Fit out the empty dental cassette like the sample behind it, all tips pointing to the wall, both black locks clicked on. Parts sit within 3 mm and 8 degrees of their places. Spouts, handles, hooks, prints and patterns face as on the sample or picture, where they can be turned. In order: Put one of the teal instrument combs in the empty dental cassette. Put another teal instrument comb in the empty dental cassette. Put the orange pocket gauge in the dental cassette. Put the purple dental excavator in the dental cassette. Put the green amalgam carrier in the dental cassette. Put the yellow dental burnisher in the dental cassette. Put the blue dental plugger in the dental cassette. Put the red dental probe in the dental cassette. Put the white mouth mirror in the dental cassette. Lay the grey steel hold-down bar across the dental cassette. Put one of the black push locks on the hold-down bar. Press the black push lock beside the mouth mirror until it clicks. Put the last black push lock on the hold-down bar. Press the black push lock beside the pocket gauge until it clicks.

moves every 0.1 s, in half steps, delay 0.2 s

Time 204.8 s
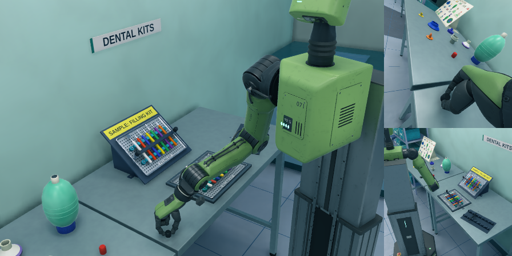C527 R473726500500600500402500481006t515533624i516563625m507544570r490540562e551669556

Rr500498499
Rr500498499
Rr500498499
hold
hold
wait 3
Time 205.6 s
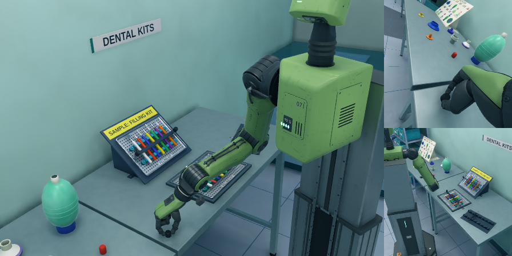C527 R473726500500600500402500481006t515533624i516563625m507544567r490538558e551669556

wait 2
R500488500
R500476500499500502500
R500460500498500504500
R497450505500504504500
R484446521501514503500
R472450538502528501500
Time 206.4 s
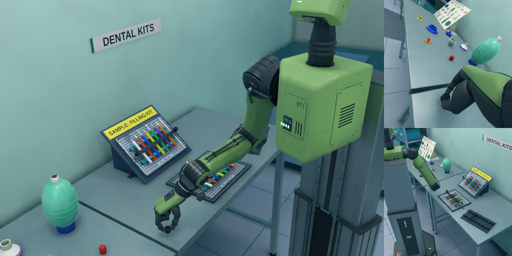C527 R473718501498600500402498482006t515533624i516563625m507544567r490538558e549667560

R460462550503540499500
R454474558503546499500
R455484559502550501500
R459488556500550500500
R461490551501548503500
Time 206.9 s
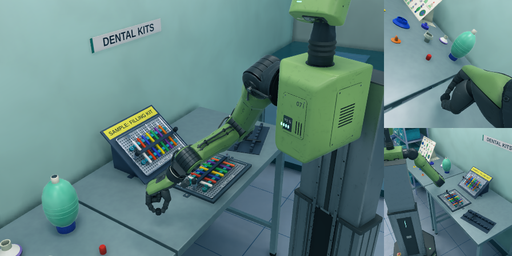C527 R463710513498600502402498517006t515533624i516563625m507544567r490538558e537661566

R465492548501542503500
R474496538501534503500
R480496528501526503500
R491498516499514502500
R497498505
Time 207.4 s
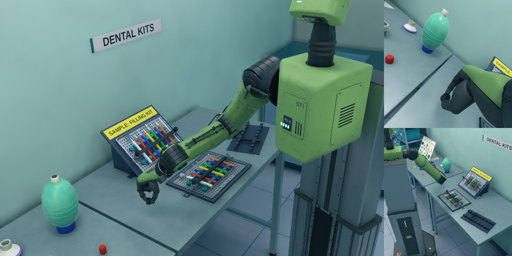C527 R455708524497600502414496550006t515533624i516563625m507544567r490538558e529659565

hold
hold
hold
B500500495
B500500486
B500500473
